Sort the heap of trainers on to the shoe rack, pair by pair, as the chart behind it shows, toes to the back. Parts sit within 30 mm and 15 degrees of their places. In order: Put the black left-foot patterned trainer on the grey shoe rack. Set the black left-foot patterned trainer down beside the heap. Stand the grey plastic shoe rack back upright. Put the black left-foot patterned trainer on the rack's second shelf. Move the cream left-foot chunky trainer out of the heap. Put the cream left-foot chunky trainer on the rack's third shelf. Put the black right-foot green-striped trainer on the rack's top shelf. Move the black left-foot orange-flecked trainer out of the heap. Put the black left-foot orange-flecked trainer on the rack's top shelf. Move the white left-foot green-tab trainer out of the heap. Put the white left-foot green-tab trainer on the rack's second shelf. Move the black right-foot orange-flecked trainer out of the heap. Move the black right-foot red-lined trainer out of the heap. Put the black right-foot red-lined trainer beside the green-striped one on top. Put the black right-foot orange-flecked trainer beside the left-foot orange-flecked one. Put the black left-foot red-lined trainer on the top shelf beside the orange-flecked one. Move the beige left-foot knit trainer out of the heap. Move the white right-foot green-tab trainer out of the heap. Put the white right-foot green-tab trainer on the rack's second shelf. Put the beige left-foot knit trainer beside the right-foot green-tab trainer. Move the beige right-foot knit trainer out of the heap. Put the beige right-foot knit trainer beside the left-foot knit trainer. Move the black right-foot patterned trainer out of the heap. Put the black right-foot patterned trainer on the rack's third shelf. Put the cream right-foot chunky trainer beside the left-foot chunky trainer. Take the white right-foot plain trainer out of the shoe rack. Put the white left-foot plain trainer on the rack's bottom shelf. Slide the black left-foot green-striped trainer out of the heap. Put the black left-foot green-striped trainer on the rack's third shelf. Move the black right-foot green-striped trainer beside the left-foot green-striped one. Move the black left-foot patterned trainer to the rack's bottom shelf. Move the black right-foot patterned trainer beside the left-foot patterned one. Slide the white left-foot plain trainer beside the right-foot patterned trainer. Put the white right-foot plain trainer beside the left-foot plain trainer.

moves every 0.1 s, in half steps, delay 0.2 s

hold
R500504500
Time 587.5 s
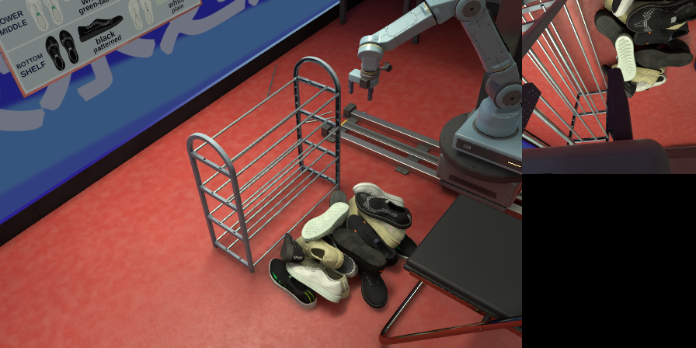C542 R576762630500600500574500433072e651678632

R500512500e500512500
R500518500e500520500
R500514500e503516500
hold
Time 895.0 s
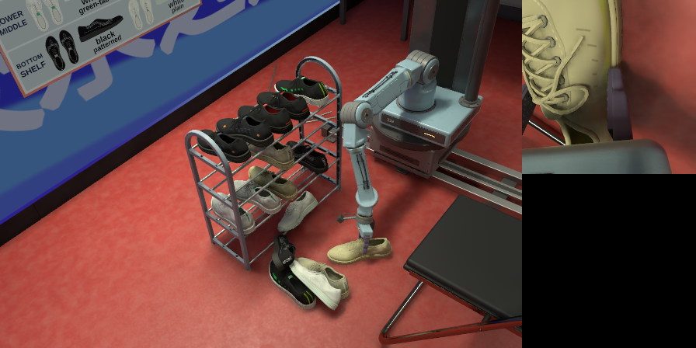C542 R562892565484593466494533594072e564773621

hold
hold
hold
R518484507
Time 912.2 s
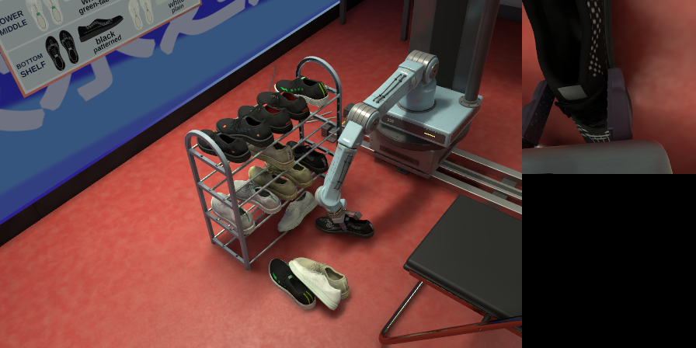C542 R549888582533594498472508404054e570776616

hold
hold
R500502497
R500502494
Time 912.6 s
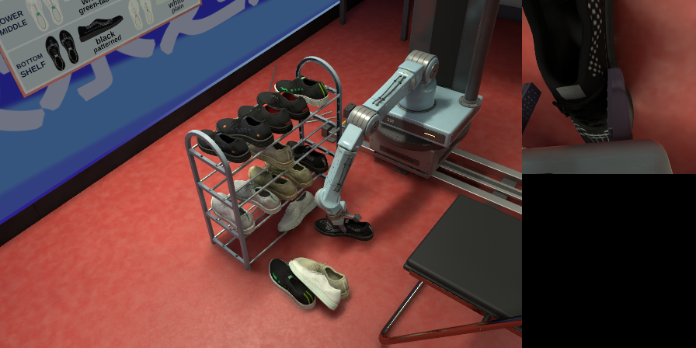C542 R549889581533594498472508404072e570777616

R499500496
hold
R499500499
hold
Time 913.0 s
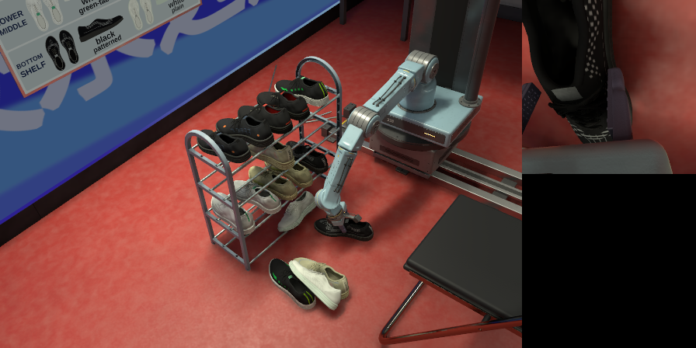C542 R549889581533594498472508404072e570777615

R500498500
R493478501
R483454500
R477432500
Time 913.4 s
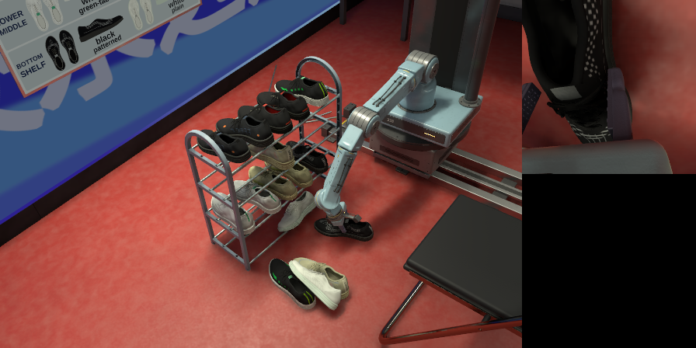C542 R549889581533594498472508404072e570776615

R482422501500504500500
R514436494497520506500
R552460487493538510500
R572482479493548513500
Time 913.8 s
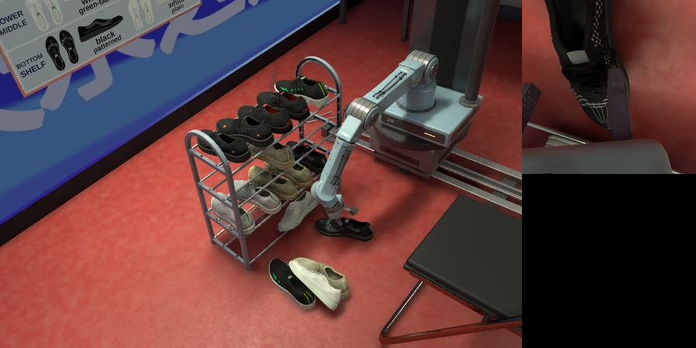C542 R545874581532595497469507405072e570761616

R569498470493556516500e531450483
R565512466493560518500e527470484
R555516470493560518500e518482490
R547516473492556517500e504494499
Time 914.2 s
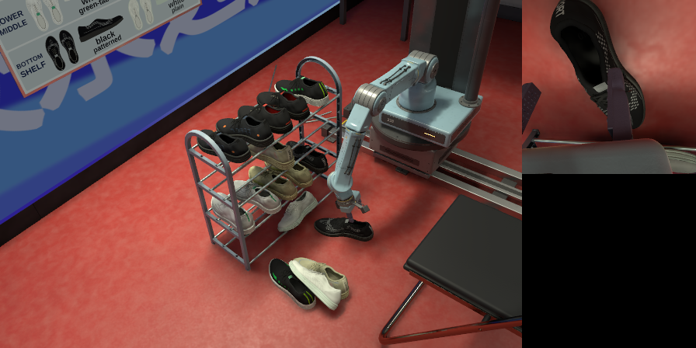C542 R559871575518597482436498423072e576749612

R538516479492552517500
R534516486492552517500e470522518
R528516489490554518500e476530513
R525514489489554520500e493534499
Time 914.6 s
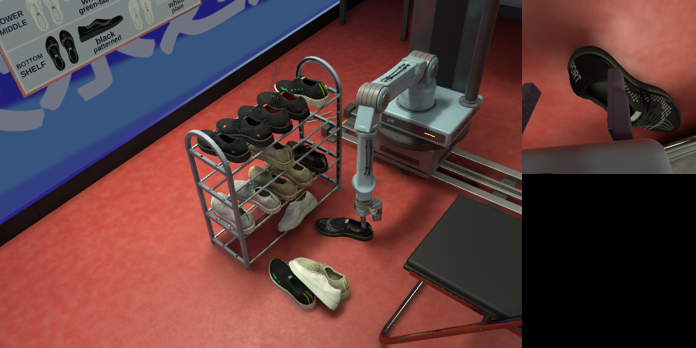C542 R569875570496596473412484456072e574751613

R524514493487556521500e508538486
R518512499484558524500e528534472
R516510504483556525500
R514508506483554525500
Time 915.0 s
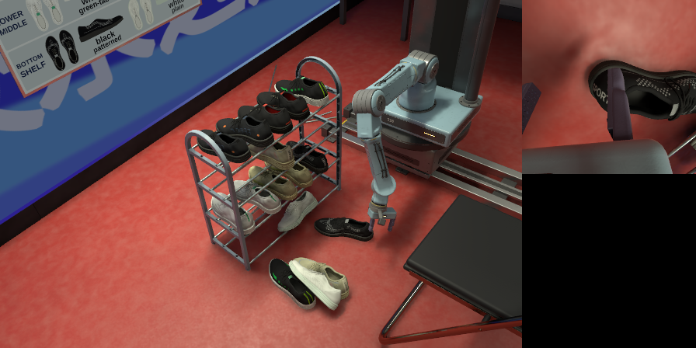C542 R575878568470591472405468497072e576758611

R513506510482554527500
R511504514482552527500
R510502518479552530500
R510500521476552530500
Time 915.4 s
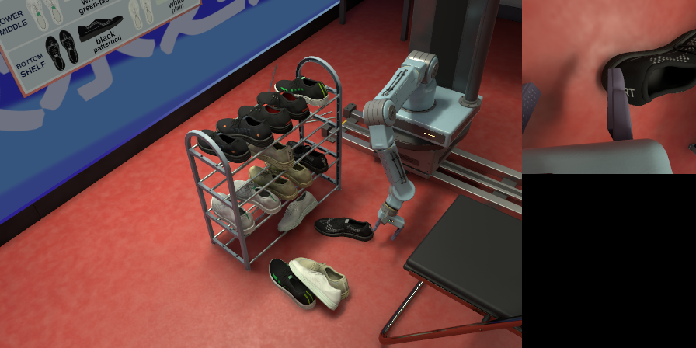C542 R578880570444580478420454539072e587765603

R511498523476548530500e551540474
R510498524475548531500
R511500525473546533500
R513500527472544534500
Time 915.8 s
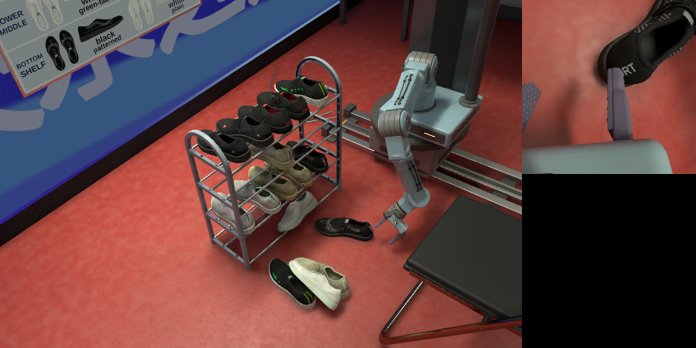C542 R580880574422562491452451572072e598773597

R513500527470544533500
R511502528469542534500e541552493
R510506527469540534500
R510512524469540534500
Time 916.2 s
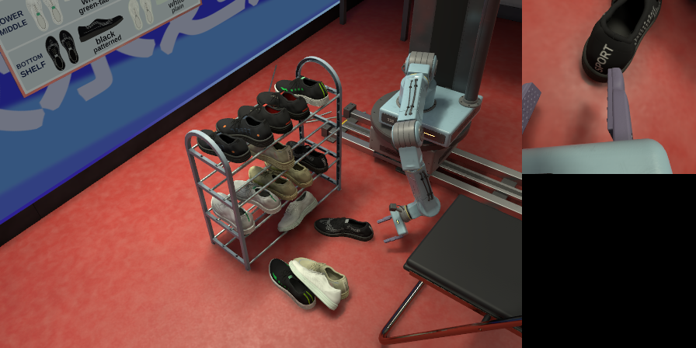C542 R583880580409541509491462592072e609784594

R506516520469538534500
R499524516469532531500
R489528506476524524500
R486526500484516516500
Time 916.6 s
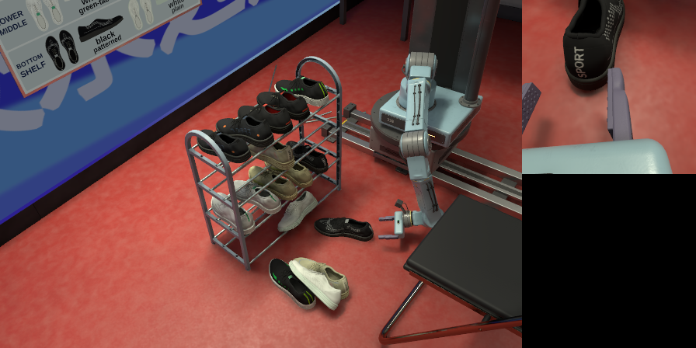C542 R585883585407522528526487596072e617797594

R493514499493508507500
hold
hold
hold
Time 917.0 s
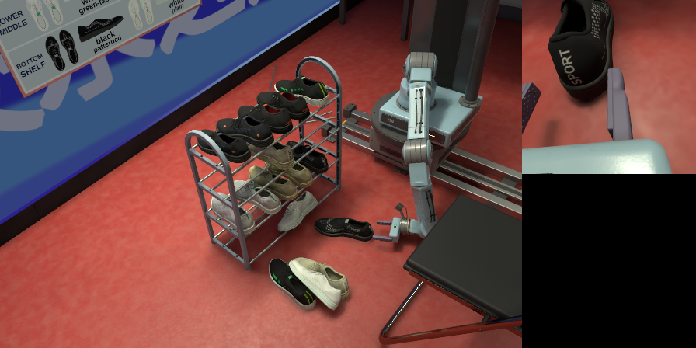C542 R583887585408516536537500593072e618804596

R477502509500498500500e477500506
R456506518500496500500e462502510
R449508523e460502511
R452508517e466504511
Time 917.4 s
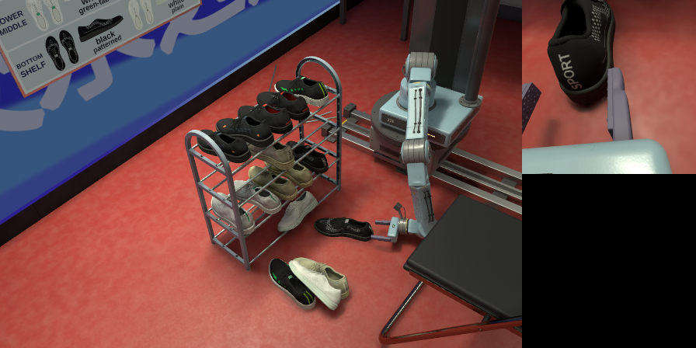C542 R580887587408516535536500593072e617804596

R456506516
R463506514
R467506513
R470506510500500500492
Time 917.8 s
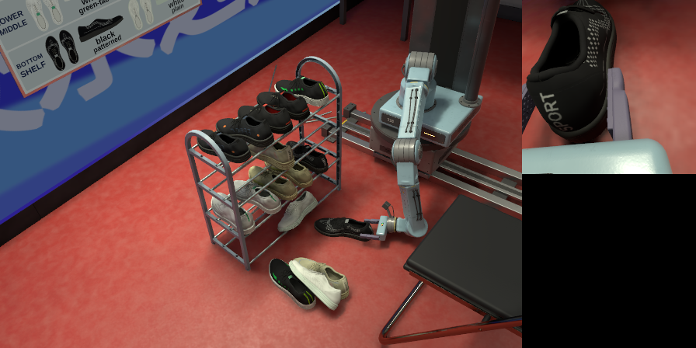C542 R569889591408516535535500594072e608804599

R479502501
R489500494500500500480
R494500492
R497502494
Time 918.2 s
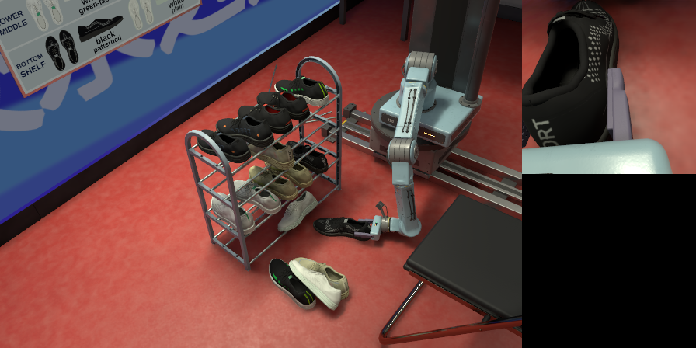C542 R564889591407516534535500594061e605805600

R499502496
hold
hold
R500500500500500500490
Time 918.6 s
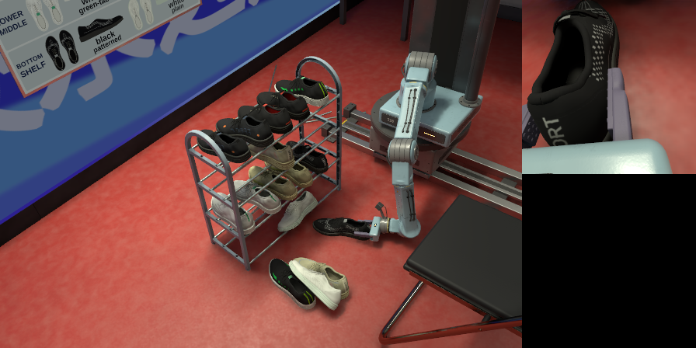C542 R564889591408516535535500594055e606805601

R500500500500500500490
R500498500500500500490
R501482499
R503460500501500501500
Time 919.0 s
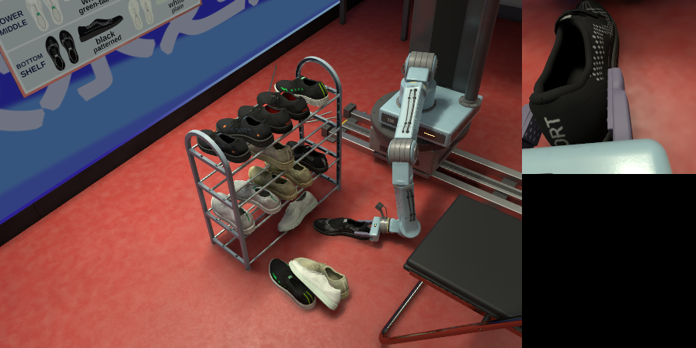C542 R564889591407516534535500594054e606805600

R503442497501500504500e493446484
R504436499501500507500e490444487
R504438499e497446486
R504450499501500504500e504458487
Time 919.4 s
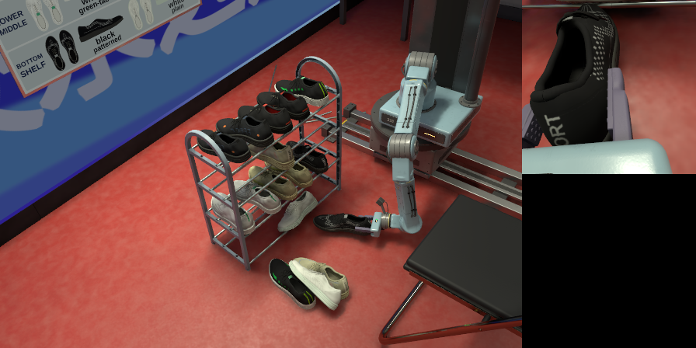C542 R565879590407514534535500594053e604794598

R501470499
hold
hold
hold
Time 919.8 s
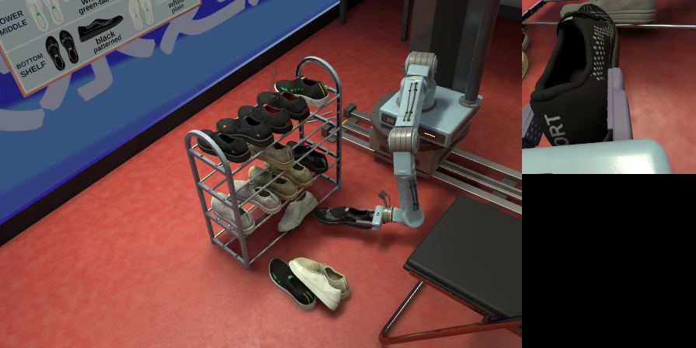C542 R565872590407513534535500594053e604788596

R511494477500494500500
R524486453501488496500
R542480426500478492500
R554476409500472489500e535468484
R563474397503466486500
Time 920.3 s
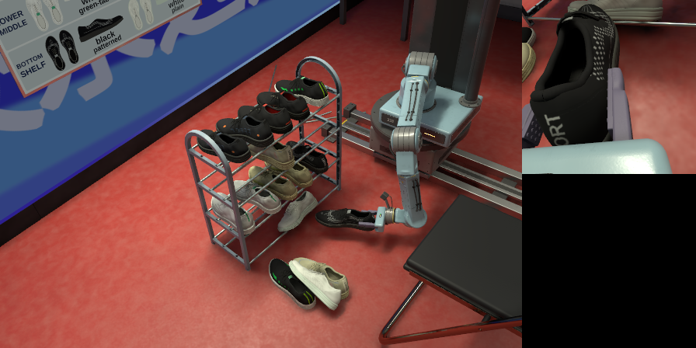C542 R568870584405515529529499596053e609785594

R563474391503464486500
R562476387501464484500
R555482385500462483500e521480493
R544488377501460482500
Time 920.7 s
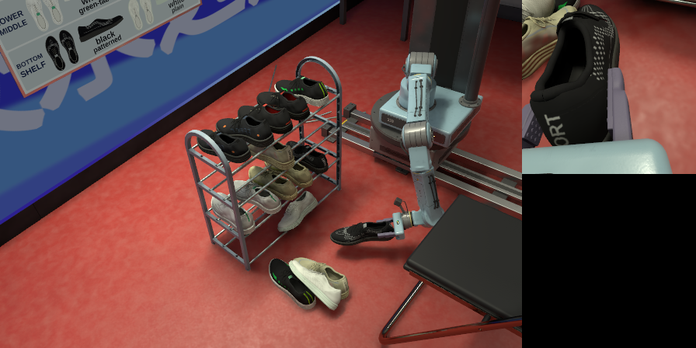C542 R582865561403525505503495600053e618778591

R525500376503460483500
R503510376501462484500
R480520381500466486500
R459528397499474487500
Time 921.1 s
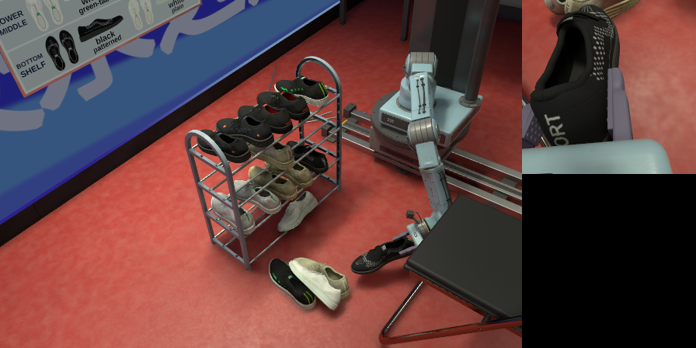C542 R590863534410538478474495596053e619779590

R445534419500482492500
R436534453499490496500
R432532478
R436530490
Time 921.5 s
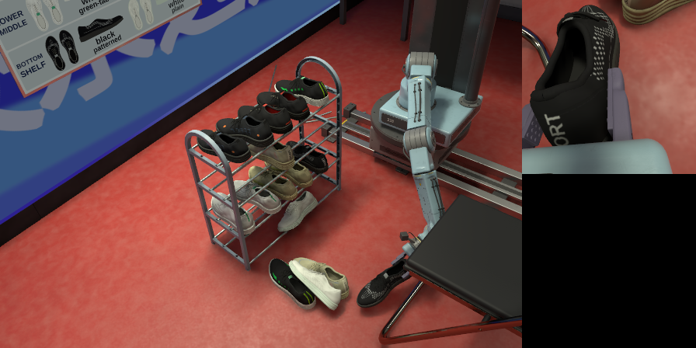C542 R581869514419546463458497590053e616793593

R446526494
R466514497
hold
hold
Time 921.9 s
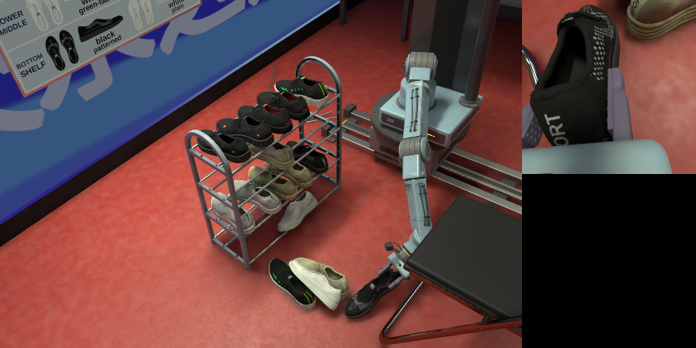C542 R569875512419546462457498590053e615804597

R499500501
R499500504
R496500518
R492498534
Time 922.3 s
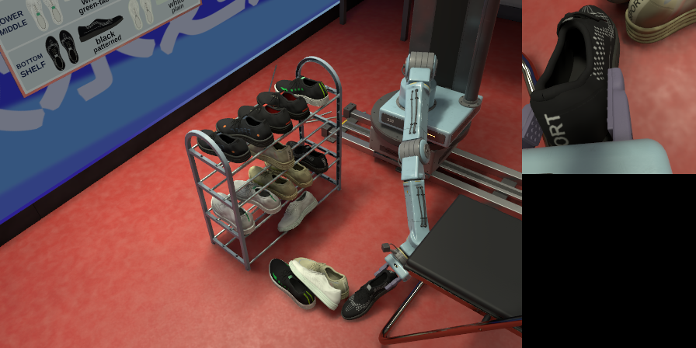C542 R568875512419546462457498590053e615804597

R490498544
R492500548500502500500e477446492
R490500552e484452493
R492498554501506501500
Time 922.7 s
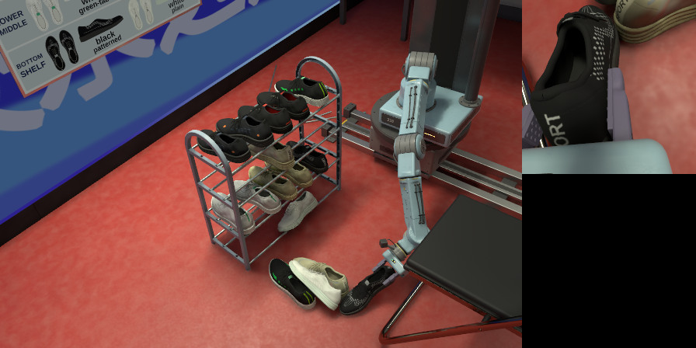C542 R567875519420545461456499590053e608792596

R494498554
R497500551501506501500
R500500548e497472497
R500500542500504500500e508472494
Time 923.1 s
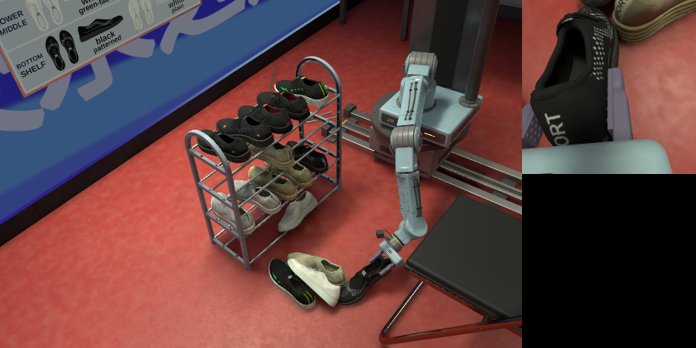C542 R566875530419545462457498590053e605784595

R500500525e511484494
hold
hold
R499500501
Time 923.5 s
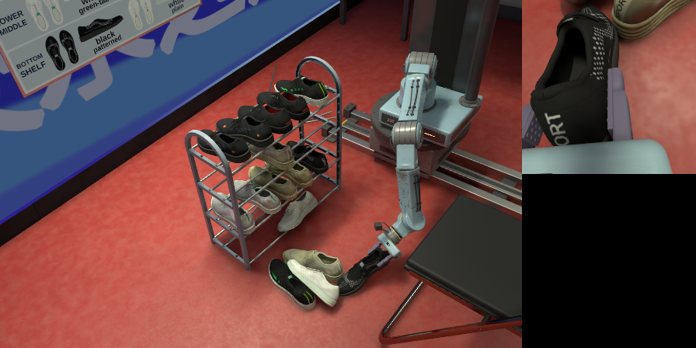C542 R566875537419546463458499591053e606780594

R500500503
R506500517
R510500533500500500500
R513498541499500501500
R514498542
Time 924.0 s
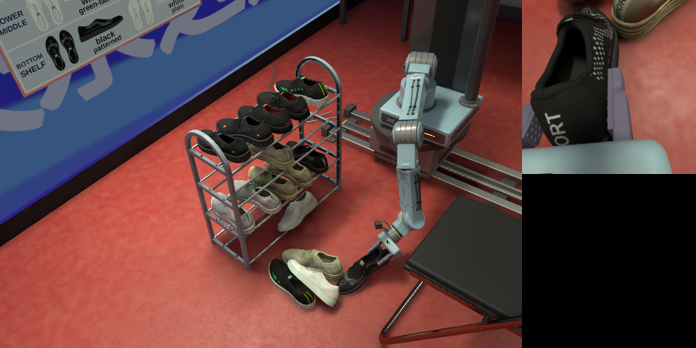C542 R567876541419546463458499591053e606778594

R511498542e518482493
R509498545e523482491
R507498547e513482496
R506500545
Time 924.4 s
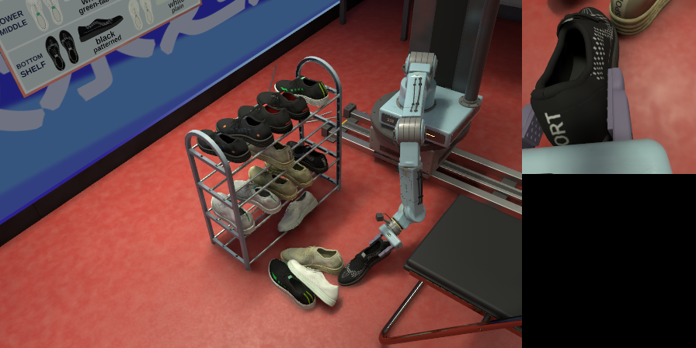C542 R570875550419545463458499591053e609774593

R504500544
R503498540e508492497
R501498524e513496496
hold
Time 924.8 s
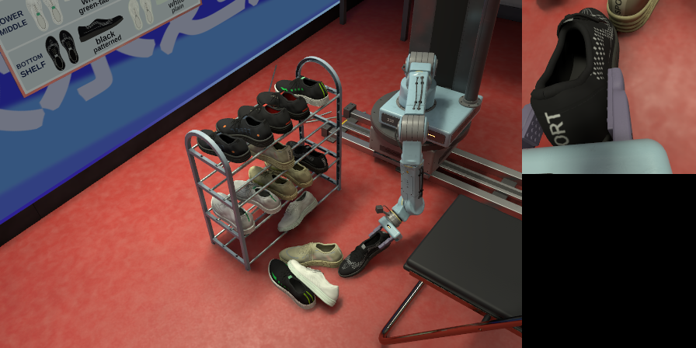C542 R571875560419545463458499591053e610772592

hold
R500498500500502500500
hold
hold
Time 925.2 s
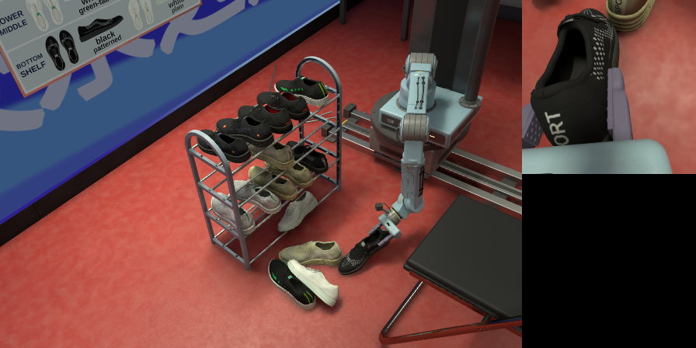C542 R571875560419545463458499591053e611771592

R510486499
R523470497
R540452503
R548438517500502503500
R547420527500514506500
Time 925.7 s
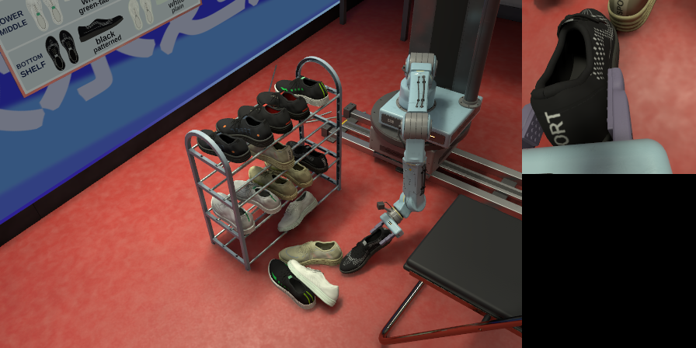C542 R575871560419546464459499591053e614766591

R538406532501528510500e535424501
R526392540501542516500e531424506
R511384548501552518500
R502384555503556520500
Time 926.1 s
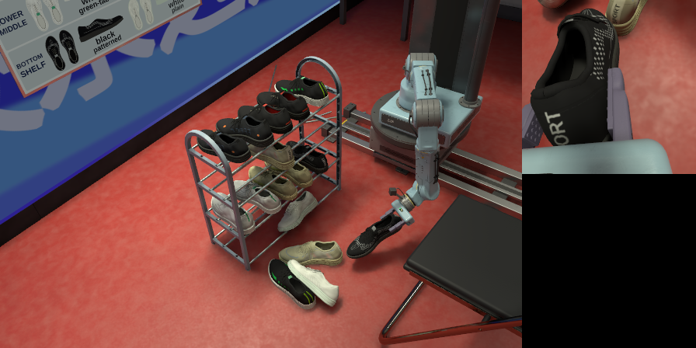C542 R584853567412542476472496596053e622749591

R493382561503558520500
R485384564503558520500e500434523
R480386565506556520500e493438524
R476388569506556520500
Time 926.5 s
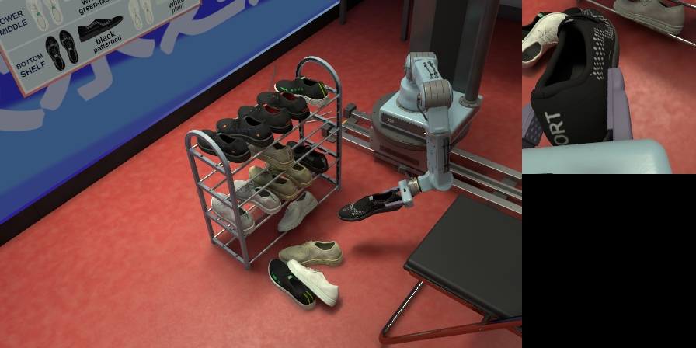C542 R584828579406530515514493599053e625734595

R473392569503554520500
R468398569501552518500
R466406565503546517500
R472426554504536513500e482462527
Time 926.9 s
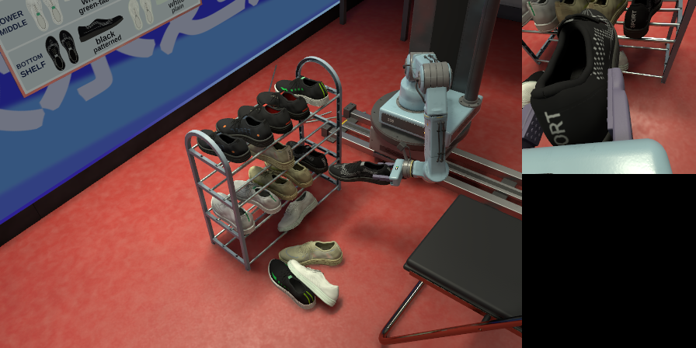C542 R579805594417517553553494585053e623721601

R477446540503524508500
R484474521501512504500
R496490507
R500498500
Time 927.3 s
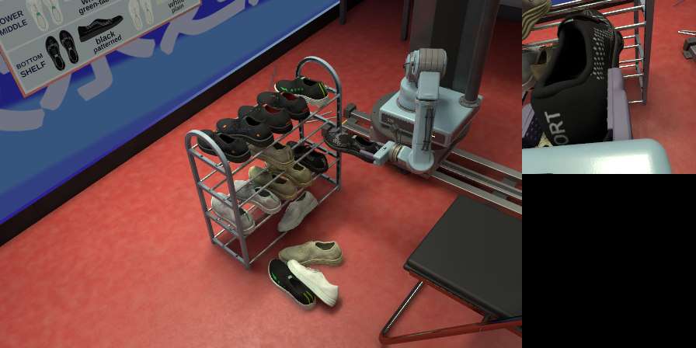C542 R574792604430510570571497571053e620715606

hold
R497500503
R487502513501500501500
R473504524
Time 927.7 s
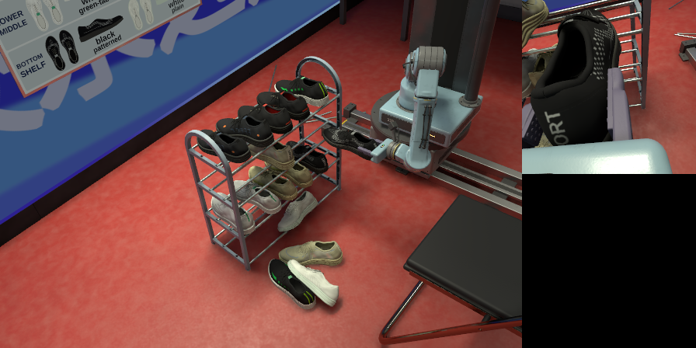C542 R573791605431510572572498570053e620714606

R456502541
R445500555
R439500561
R438502562e449490526
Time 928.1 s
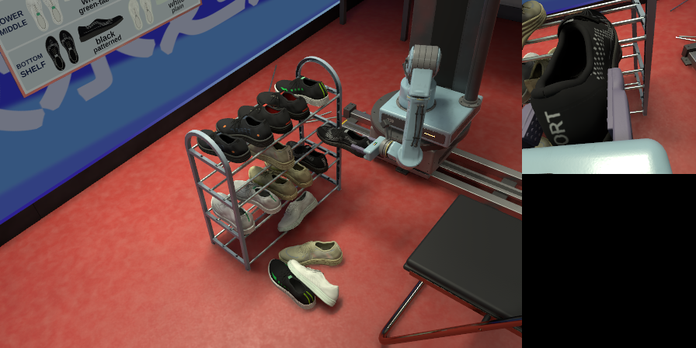C542 R564791613431509572572497570053e614713609

R438500562
R438500562
R436500561
R438500560
